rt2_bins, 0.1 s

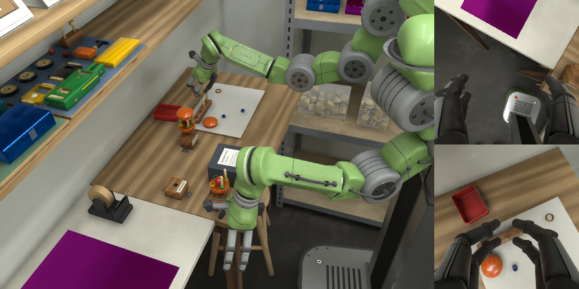R 667 -355 106, 35 -25 -90, -57 -82 1, 19, tips 18 -18 147, 18 17 147, -18 18 147, -18 -18 147. L 431 342 151, 25 7 -97, 26 -96 0, 126, tips 18 74 147, 18 -74 147, -18 -74 147, -18 74 147. Base. Camera 304 907 979, 18 -73 -66, -98 -18 -7

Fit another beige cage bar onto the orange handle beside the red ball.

0 127 128 123 128 128 128 216 128 128 128 128 128 128 128 128 128 128 128 128 128 128 128 128 128 128 0 128 128 128 128 128 128 128 128 128 128 128 128 128 128 128
